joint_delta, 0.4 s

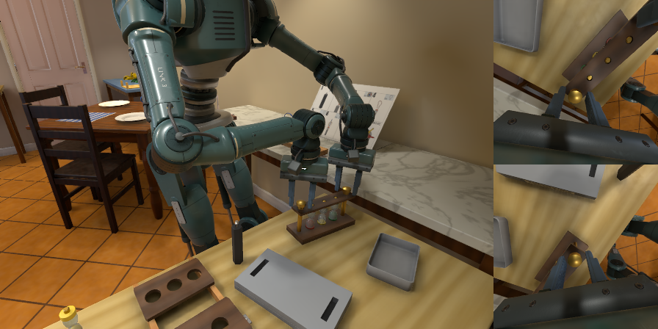R joints 30 24 -62 100 -142 94 132, 368 -90 108, 0 -1 -100, -96 -29 0, 37. L joints 58 15 -89 75 -118 76 -30, 456 44 107, 0 0 -100, -100 5 0, 38. Torso joints 464. Base. Camera 550 -672 483, -46 79 -41, 86 51 -1

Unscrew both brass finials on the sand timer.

R488495514503487508606463 L510500485501511492388462 B500500500
